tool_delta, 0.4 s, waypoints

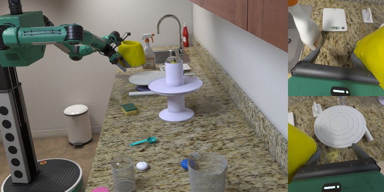R -158 560 2123, 67 73 -16, -18 -5 -98, 106. L -110 558 2439, 68 73 -5, -13 5 -99, 106. Base. Camera 687, -3 34 94, 100 8 0

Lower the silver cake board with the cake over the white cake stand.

R586515481505501503504 L591538485493502499504 B500500500
